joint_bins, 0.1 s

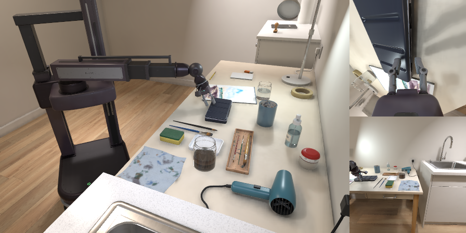R joints -64 85 116 -6 -66 105, 399 677 34, 27 33 -91, -57 -70 -42, 30. Torso joints 461. Camera 1394 127 623, -81 28 -51, 35 94 -3

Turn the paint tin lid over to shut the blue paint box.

129 129 129 130 125 127 109 128
